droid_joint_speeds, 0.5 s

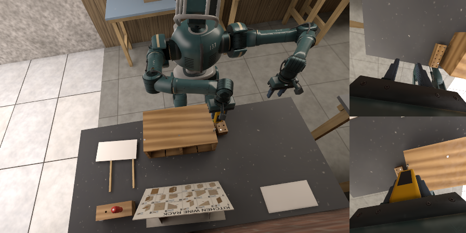R joints 108 8 -91 79 -73 95 71, 457 27 326, 2 0 -100, 1 -100 0, 42. L joints 127 71 -109 114 -73 100 42, 379 334 318, 0 0 -100, 0 -100 0, 44. Torso joints 429. Base. Camera 862 -168 1105, -49 -2 -87, 11 99 -8

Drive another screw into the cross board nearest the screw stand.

[-0.02, 0.00, -0.01, 0.01, -0.02, -0.02, 0.00, 0.71, 0.00, 0.00, 0.00, -0.01, 0.00, 0.00, 0.00, 0.60, -0.001, 0.000, 0.000, 0.000]
